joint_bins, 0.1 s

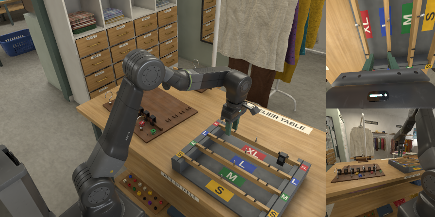R joints 18 39 64 0 76 -102, 584 -245 129, 0 -1 -100, -99 11 0, 38. Torso joints 343. Base. Camera -177 -564 834, 59 54 -59, 65 -76 -5

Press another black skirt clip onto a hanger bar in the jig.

120 122 138 128 124 137 89 128 128 128 128
